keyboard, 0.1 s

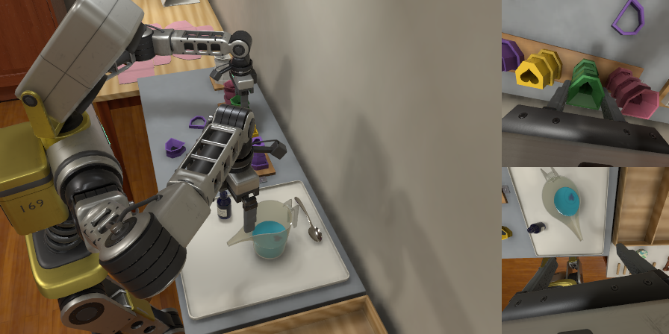R -27 685 594, 0 100 0, 46 0 -89, 110. L -24 847 1157, 1 100 0, -28 0 96, 53. Base. Camera 1806, 0 70 72, 100 -1 0

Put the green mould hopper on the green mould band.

L> z15
